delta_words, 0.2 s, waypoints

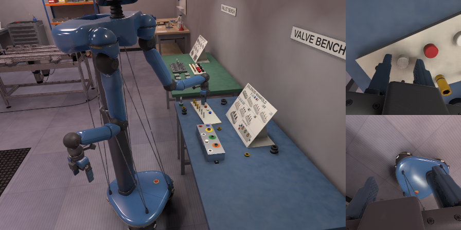R -480 845 830, 0 100 0, -88 0 48, 94. L 233 918 1717, 0 100 0, -37 0 -93, 40. Base. Camera 959, -2 52 86, 100 3 0

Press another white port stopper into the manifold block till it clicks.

L down 8 tipaway 0 B500500500
